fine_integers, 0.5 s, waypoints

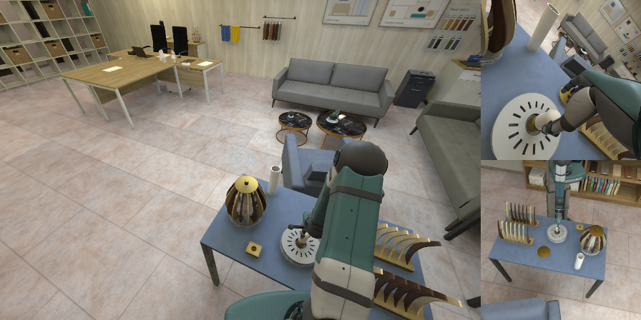R 458 -163 978, 0 0 -100, 91 -41 0, 53, tips 15 1 124, 15 94 125, 6 43 74. Base. Camera 24 168 1820, 75 -4 -66, -6 -100 0
45801,-16317,97849,-26386,-17039,7,5322,1504,72,12442,1510,9449,12541,635,4339,7427,0,0,0

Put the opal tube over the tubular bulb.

58102,-14070,106454,-25225,-18737,23,5313,1510,113,12438,1510,9299,12517,637,4341,7389,-2,0,-2
